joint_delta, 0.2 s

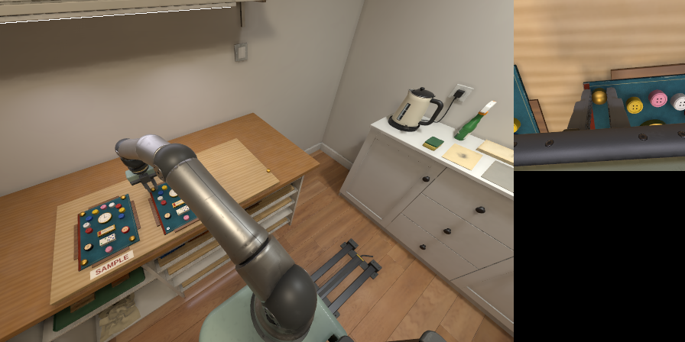R joints -13 62 9 54 -8 65 20, 705 197 39, 0 0 -100, 0 -100 0, 19. Torso joints 486. Base. Camera 0 105 699, 58 -39 -72, -56 -83 0

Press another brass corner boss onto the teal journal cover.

R500502500500500497500515
